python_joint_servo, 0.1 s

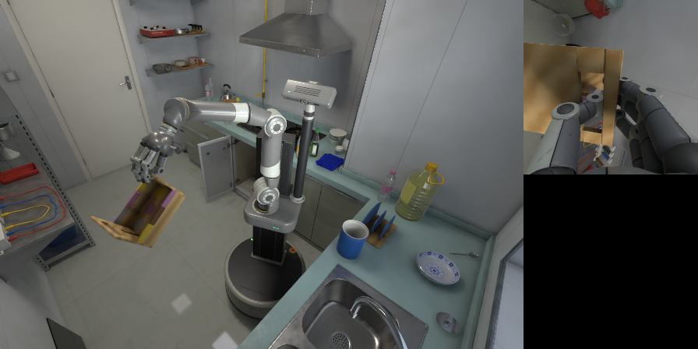R joints 57 -8 4 89 14 72 -65, 488 -342 1322, 73 -19 -65, 63 -16 76, 0, tips 0 -10 174, 30 -4 175, 0 7 179, -30 -6 173. Torso joints 628. Base. Camera 1039 271 1859, -77 -23 -59, -31 95 2
arm.servo_j([0.999, -0.144, 0.071, 1.558, 0.236, 1.256, -1.130])
arm.gripper.move(0.000)
arm.move_thumb(0.000, -0.010, 0.174)
arm.move_index(0.030, -0.004, 0.175)
arm.move_middle(0.000, 0.007, 0.179)
arm.move_ring(-0.030, -0.006, 0.173)
torso.move(0.628)
base.move(0.000, 0.000, 0.000)

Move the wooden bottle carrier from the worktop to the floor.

arm.servo_j([0.998, -0.149, 0.071, 1.560, 0.237, 1.256, -1.130])
arm.move_thumb(0.000, 0.012, 0.161)
arm.move_index(0.030, -0.006, 0.174)
arm.move_middle(0.000, -0.010, 0.171)
arm.move_ring(-0.030, -0.009, 0.173)
base.move(0.001, 0.000, 0.124)
